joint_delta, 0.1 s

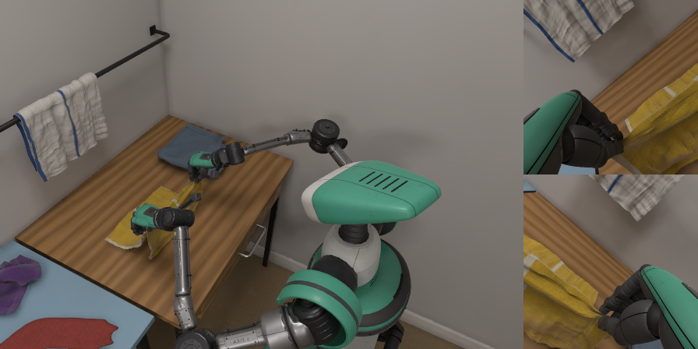R joints 111 40 -98 97 56 -58 62, 645 -96 1008, 23 2 -97, 96 14 24, 0, tips 16 37 125, 21 53 126, 2 48 126, -13 47 122, -28 50 110. L joints 68 40 -45 104 34 -79 42, 631 163 1010, 26 -1 -96, -96 3 -26, 0, tips 16 -39 125, 22 -51 126, 4 -50 126, -12 -47 121, -27 -49 109. Torso joints 217. Base. Camera 23 683 1952, 31 -67 -67, -87 -49 9

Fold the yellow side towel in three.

R489531488565443499554500t504536482i498478489m503490494r500500500l500500500 L453531501565471513537500t503461480i496522489m501511494r500500500l500499500 B500500500
